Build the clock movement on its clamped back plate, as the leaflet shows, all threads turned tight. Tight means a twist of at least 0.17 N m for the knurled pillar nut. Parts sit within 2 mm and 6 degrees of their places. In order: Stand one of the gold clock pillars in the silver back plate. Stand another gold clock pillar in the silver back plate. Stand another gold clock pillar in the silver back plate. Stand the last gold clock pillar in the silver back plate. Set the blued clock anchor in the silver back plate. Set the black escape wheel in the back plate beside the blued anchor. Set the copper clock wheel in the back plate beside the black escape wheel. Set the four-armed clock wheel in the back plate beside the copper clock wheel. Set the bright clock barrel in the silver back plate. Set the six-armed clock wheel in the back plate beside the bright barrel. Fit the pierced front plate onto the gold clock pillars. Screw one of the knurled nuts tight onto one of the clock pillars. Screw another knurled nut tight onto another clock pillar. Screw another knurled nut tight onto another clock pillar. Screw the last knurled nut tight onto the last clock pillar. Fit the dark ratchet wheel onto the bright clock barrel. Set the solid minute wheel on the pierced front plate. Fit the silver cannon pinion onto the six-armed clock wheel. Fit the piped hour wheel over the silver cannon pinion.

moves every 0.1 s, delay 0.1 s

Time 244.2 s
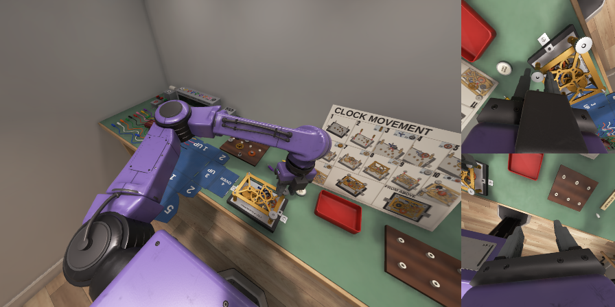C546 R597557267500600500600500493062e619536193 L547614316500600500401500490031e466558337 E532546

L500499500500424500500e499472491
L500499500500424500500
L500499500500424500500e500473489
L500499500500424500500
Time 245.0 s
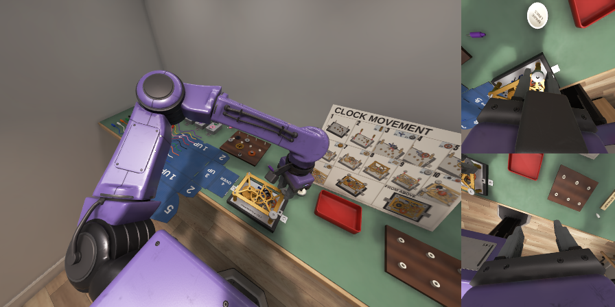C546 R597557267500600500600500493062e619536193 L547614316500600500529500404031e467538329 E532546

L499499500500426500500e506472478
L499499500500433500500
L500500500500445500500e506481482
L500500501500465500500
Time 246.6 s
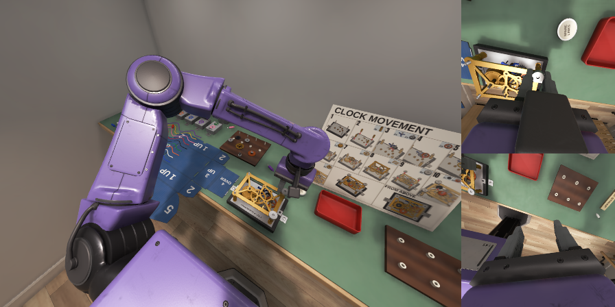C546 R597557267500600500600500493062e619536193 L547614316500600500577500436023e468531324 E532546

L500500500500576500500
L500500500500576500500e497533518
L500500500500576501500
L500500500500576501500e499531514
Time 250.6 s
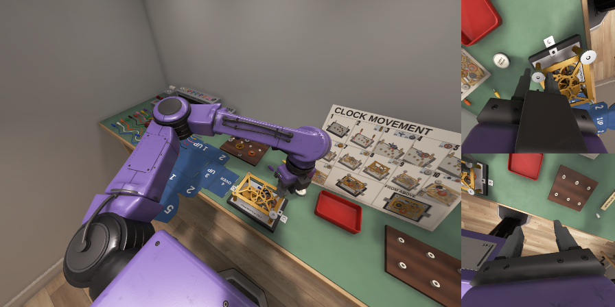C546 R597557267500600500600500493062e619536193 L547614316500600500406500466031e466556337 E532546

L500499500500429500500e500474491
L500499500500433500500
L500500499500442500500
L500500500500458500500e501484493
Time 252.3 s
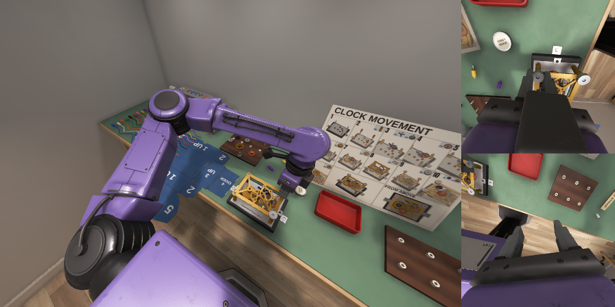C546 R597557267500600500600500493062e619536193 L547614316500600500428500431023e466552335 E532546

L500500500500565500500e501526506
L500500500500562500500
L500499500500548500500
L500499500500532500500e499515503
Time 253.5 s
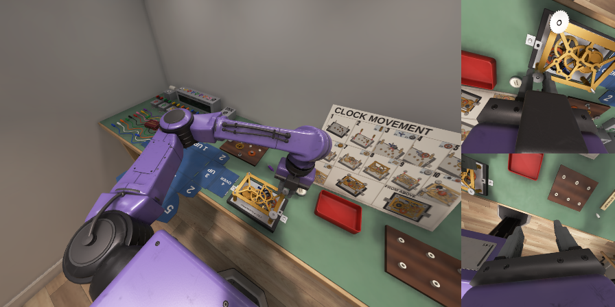C546 R597557267500600500600500493062e619536193 L547614316500600500413500549023e466566338 E532546

L500499501500533500500
L500499501500532500500
L500499501500526500500
L500499500500519500500
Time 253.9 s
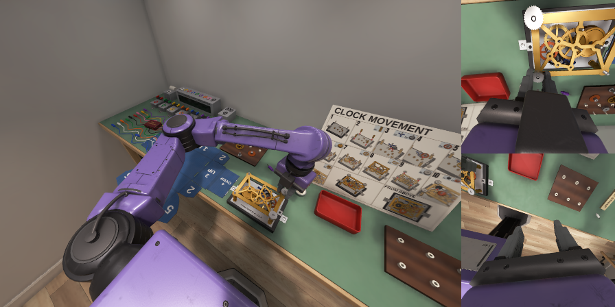C546 R597557267500600500600500493062e619536193 L547614316500600500437500577023e467570339 E532546

L500500500500500500500
hold
hold
hold
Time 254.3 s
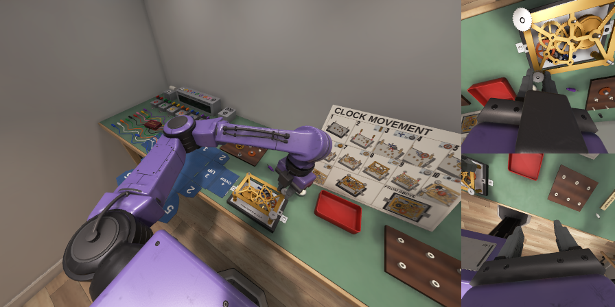C546 R597557267500600500600500493062e619536193 L547614316500600500445500583023e467571339 E532546

hold
L500500500500500500500
L500500500500505500500
L500500500500510500500
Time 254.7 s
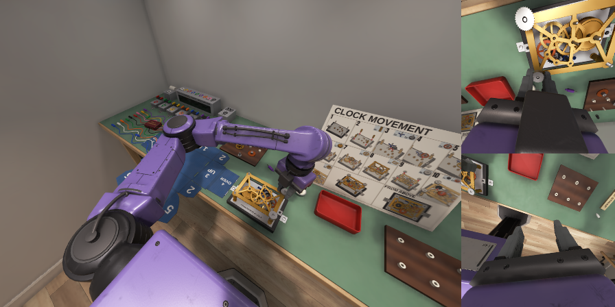C546 R597557267500600500600500493062e619536193 L547614316500600500443500582023e467570339 E532546

L500500500500510500500
hold
hold
hold
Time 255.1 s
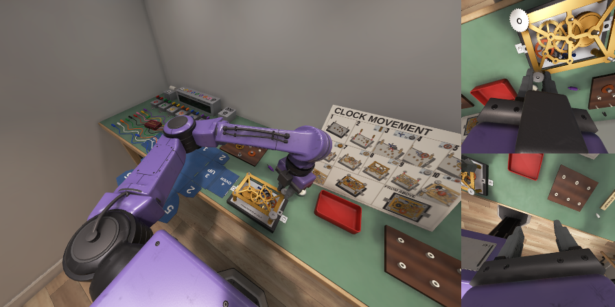C546 R597557267500600500600500493062e619536193 L547614316500600500450500587023e467571339 E532546

hold
L499500500500501500510
L499500500500501500507
hold
L500499500
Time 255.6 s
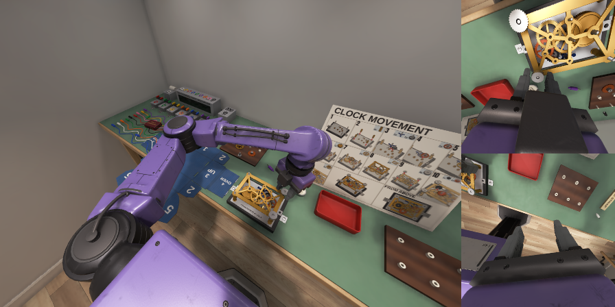C546 R597557267500600500600500493062e619536193 L547614316500600500451500587033e467571339 E532546

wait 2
L500497500
L500495500e500499500
L500490501e500498500
L499484501
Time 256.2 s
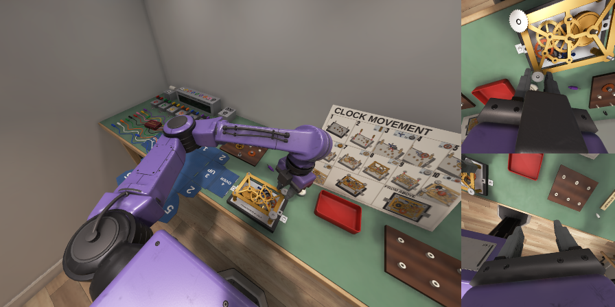C546 R597557267500600500600500493062e619536193 L547613316500600500451500587030e467571339 E532546

L498480506500499500500
L496478513500497500500
L493480525500495500500
L489484536500494500500
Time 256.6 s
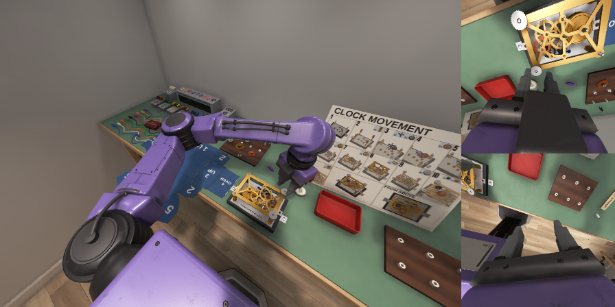C546 R597558267500600500600500493062e619536193 L546608318500600500450500587030e467568339 E532546

L485491548500492500500e480500503
L482499560500490500500e478506503
L480507569500488500500e476511503
L478512574500487500500e480514503
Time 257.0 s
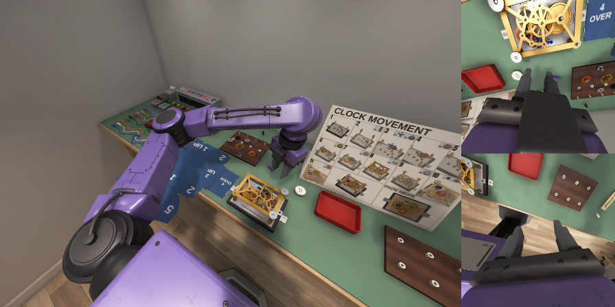C546 R597557267500600500600500493062e619536193 L542604332500600500443500582030e460566339 E532546

L477515577501486500503e483514502
L476517577501486500500e489514502
L476520576501486500500e495514501
L477521576501487500500e500513501
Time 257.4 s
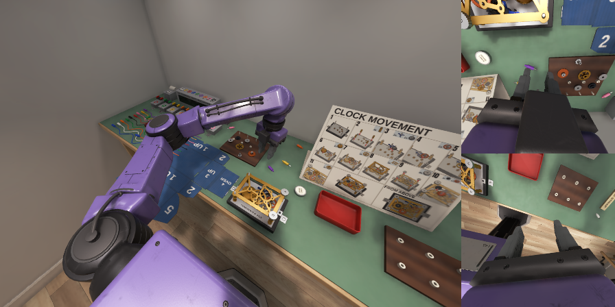C546 R597558267500600500600500493062e620536193 L535608357500600500431500572033e455571340 E532546

L478525572501487500500e506513500
L480525568501488500500e511512499
L483524559501490500500e514511498
L486522549501491500500
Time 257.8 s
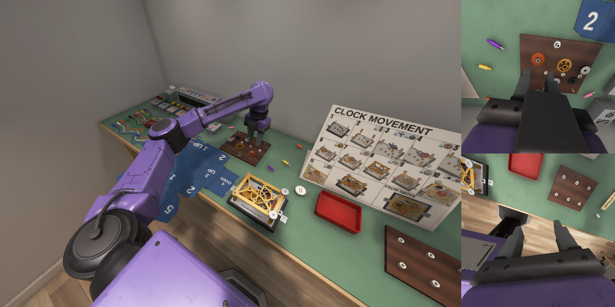C546 R597557267500600500600500493062e619536193 L527616381500600499421500561033e456575340 E532546

L489519536501494500500
L493513525501495500500
L496508515
hold
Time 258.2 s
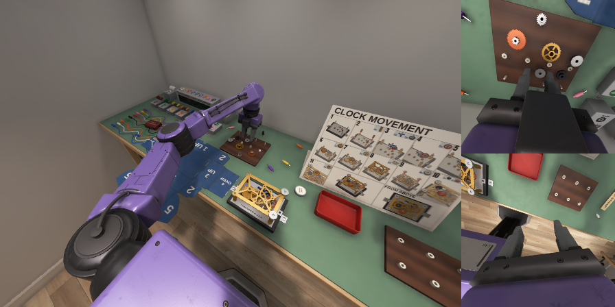C546 R597557267500600500600500493062e619536193 L522622395500600499416500554033e461577339 E532546

hold
hold
hold
hold
hold
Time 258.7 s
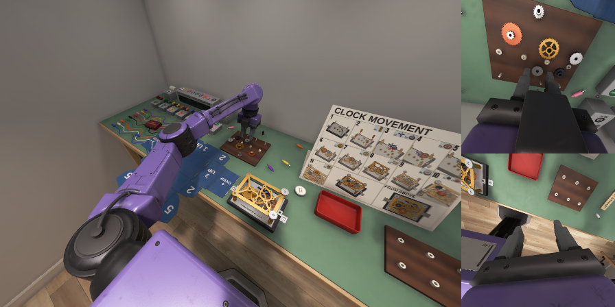C546 R597557267500600500600500493062e619536193 L522623397500600500415500553033e462577339 E532546

hold
L501501500
L501502500500501500500
L501505500500502500500
L500507500500503500500
L500509500500503500500
L500511499500503499500
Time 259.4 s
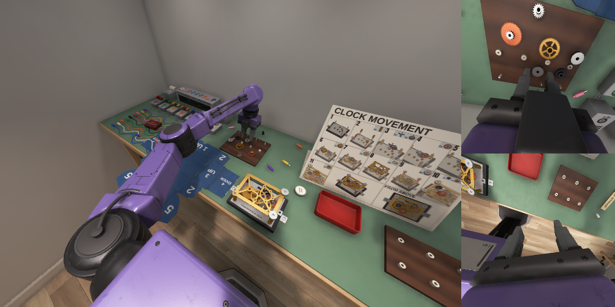C546 R597557267500600500600500493062e619536193 L522625397500600500416500555033e462578339 E532546

L500511499
L500510500
L500508500500501500500
L500506500
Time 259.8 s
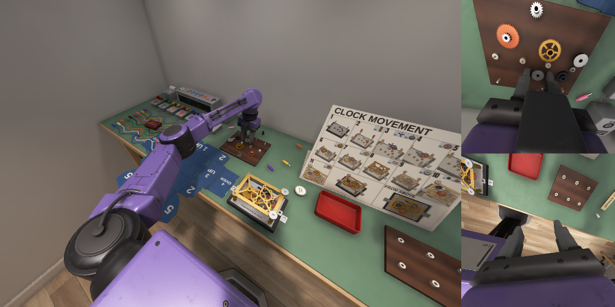C546 R597557267500600500600500493062e619536193 L522628397501600500418500557033e461579339 E532546

hold
L500502500
hold
L500500500500500500467
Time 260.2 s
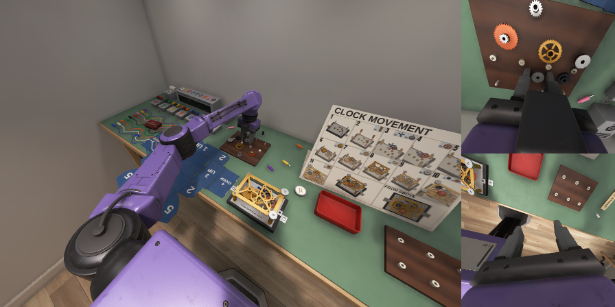C546 R597557267500600500600500493062e619536193 L522630397500600500418500557033e461580339 E532546

hold
hold
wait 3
L500498500
L500495499
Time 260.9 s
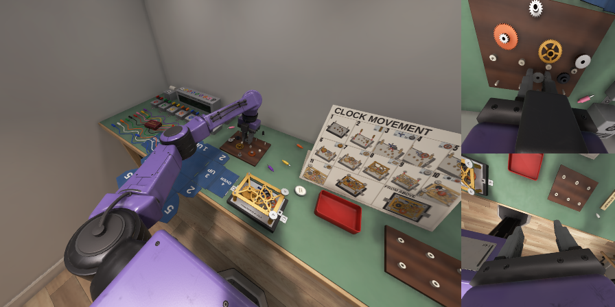C546 R597557267500600500600500493062e619536193 L522630397500600500418500557023e462580339 E532546

L500489499500499500500
L499484497500497500500
L498479493500491500500e492493501
L497475487500483500500e487491502
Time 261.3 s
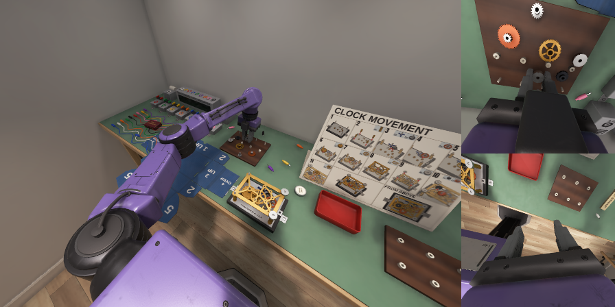C546 R597557267500600500600500493062e619536193 L522626397500600500417500556023e461579339 E532546

L496472480500473500500e481490502
Re500500499 L494471472500463500500e475485502
L492472464499452500500e468482500
L490475457499443500500e466479499
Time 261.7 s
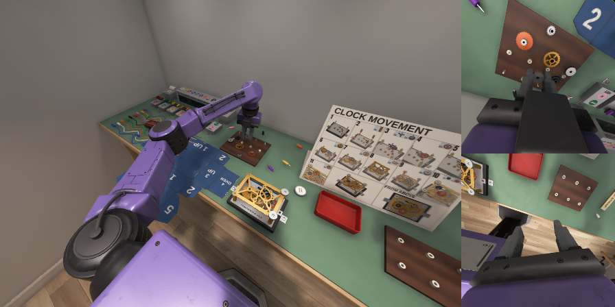C546 R597558267500600500600500493062e619536193 L521617390501600501404500526023e455575340 E532546

L489480452499436500500e465477497
L489485449499433501500e467477495
L488489447498432500500e470476494
L488492447498431500500e470478492
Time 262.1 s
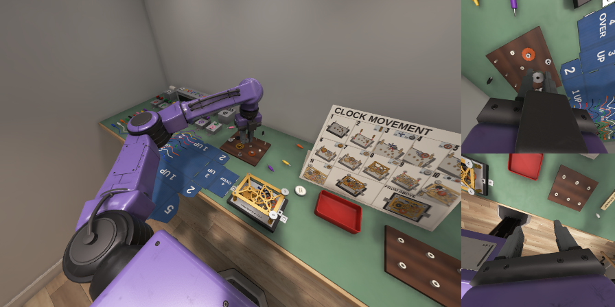C546 R597557267500600500600500493062e619536193 L518610374500600502410501456023e443568339 E532546

L488495447498431500500e472480491
L489498448499431500500e477481491
L489500448499431500500e479483491
L489501448499431500500e481482490
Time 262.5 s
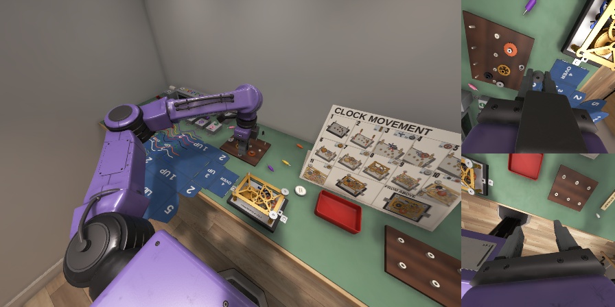C546 R597557267500600500600500493062e619536193 L514609357500600501468501405023e434561336 E532546

L489501448499431500500e482482490
L489502448499431500500e485482490
L489502448499431500500e486482490
L489502448499431500500e488483490
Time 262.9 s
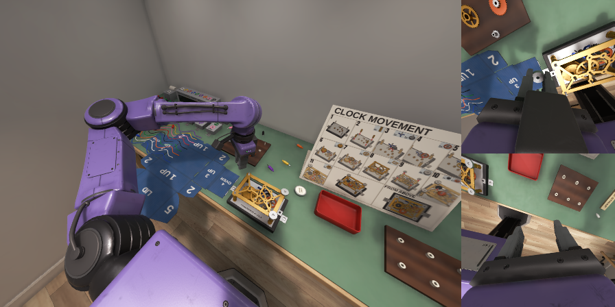C546 R597558267500600500600500493062e619536193 L511609340500600501544501410023e428556333 E532546

L490502451499435500500
L490501455499440500500
L492501461499449500500
L493501469499458500500e496488493
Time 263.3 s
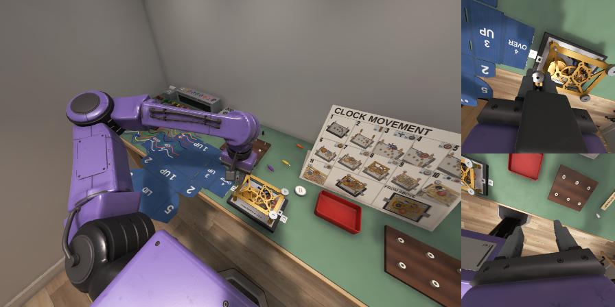C546 R597558267500600500600500493062e619536193 L508610324500600500593500463023e424550330 E532546

L495501477499469500500
L497500485500479500500
L498500492500488500500
hold
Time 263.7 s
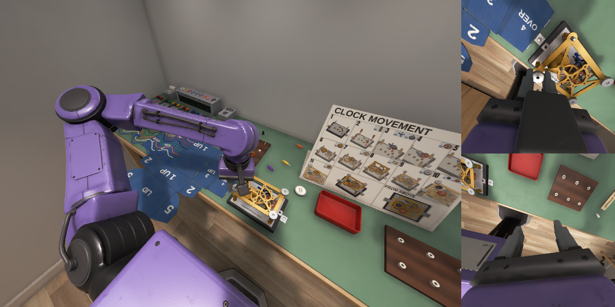C546 R597557267500600500600500493062e619536193 L506610316500600500600500497023e423546328 E532546

L500500499
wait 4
L500500500
L500501500
L500503500
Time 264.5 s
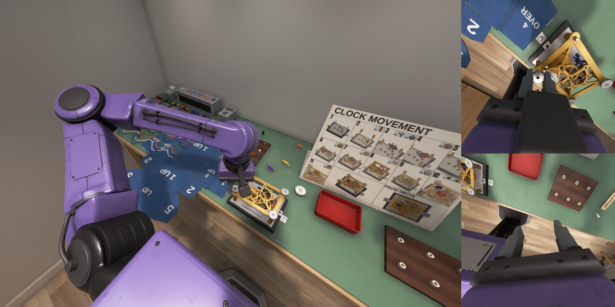C546 R597557267500600500600500493062e619536193 L506610316500600500600500500023e423545327 E532546

L500505500
L500506500
L500506500500500499500
L500507500
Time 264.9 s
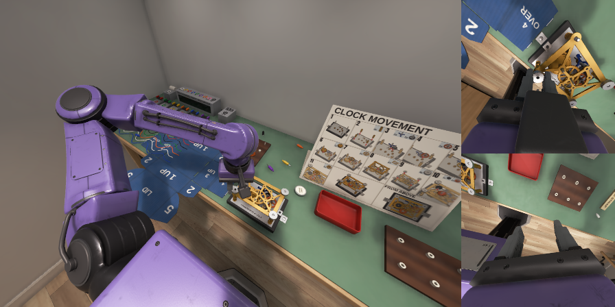C546 R597557267500600500600500493062e619536193 L506612316500600500600500500023e424546328 E532546

L500507499
L500507500
hold
L500500500
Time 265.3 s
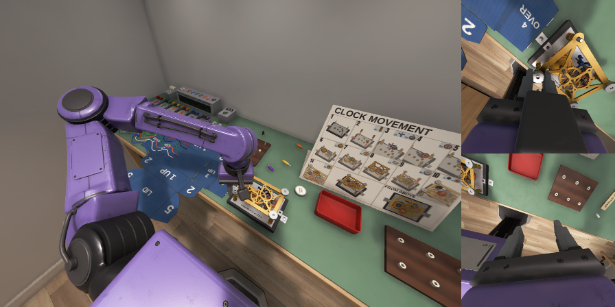C546 R597557267500600500600500493062e619536193 L506614316500600500600500500023e424547328 E532546

hold
hold
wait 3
L501501500500515500500
L501501500500531500500
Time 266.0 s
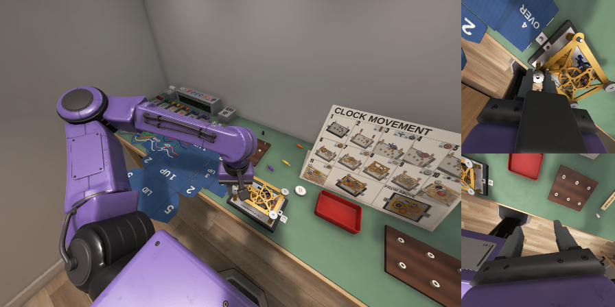C546 R597557267500600500600500493062e619536193 L506614316500600500600500500023e423547328 E532546

L501501500500551500500e500514506
L501501500500564500500
L500501500500572500500
L500501501500575500500e499517506
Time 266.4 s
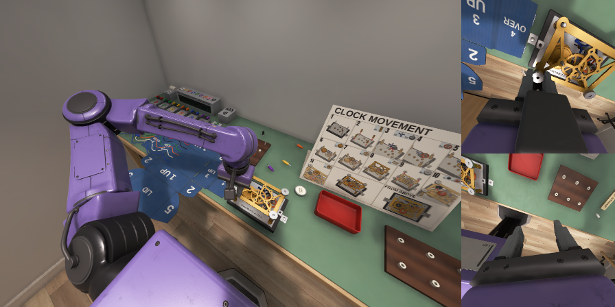C546 R597557267500600500600500493062e620536193 L506614316500600500589500455023e424550329 E532546

L500501501501576500500
L500501501500577500500
L501501501501577500500e500517505
L501501501501577500500
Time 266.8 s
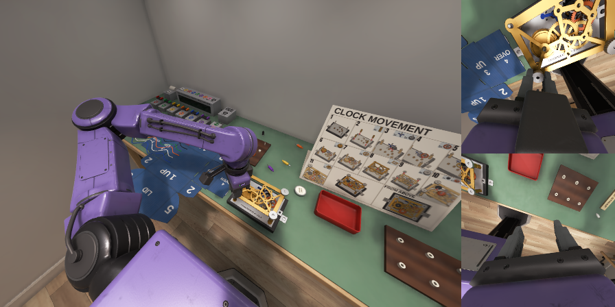C546 R597558267500600500600500493062e619536193 L506614316500600500534500406023e423555331 E532546

L501501501500577499500
L501501501500577499500e500515503
L501501501500577499500
L501501501501577499500e501516503
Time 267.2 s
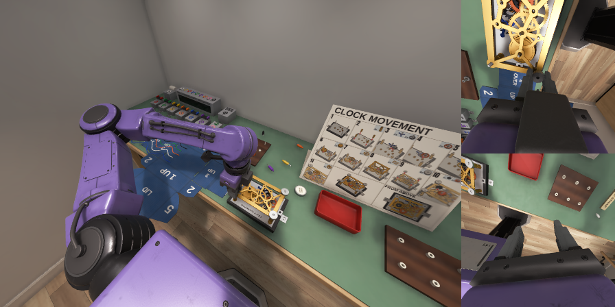C546 R597557267500600500600500493062e619536193 L506614316500600500440500420023e423559332 E532546

L501501501501577499500
L501501501501577499500e503518503
L501501501500577499500
L501501501500574499500
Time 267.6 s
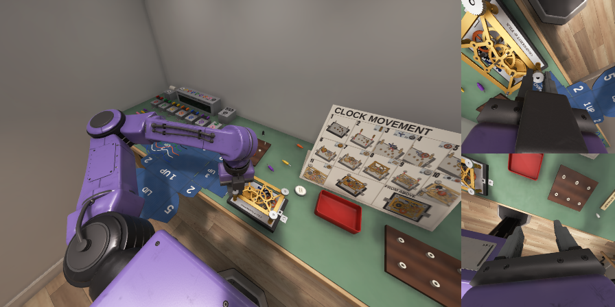C546 R597557267500600500600500493062e619536193 L506614316500600500401500484023e424564333 E532546

L501501501500561499500e501515502
L501501501500545499500
L501501501500533499500
L501501501500528499500
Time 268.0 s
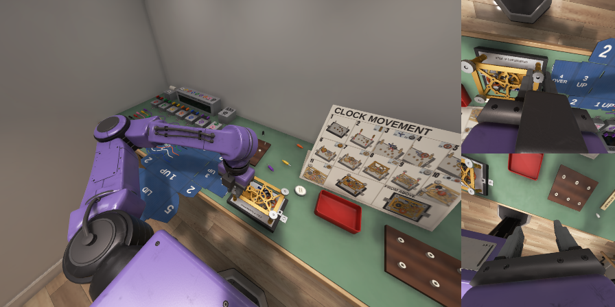C546 R597557267500600500600500493062e619536193 L506614316500600500419500559023e425569334 E532546

L501501501500526499500
L501501501500528499500
L501501501500542500500e502511502
L501501501500557500500
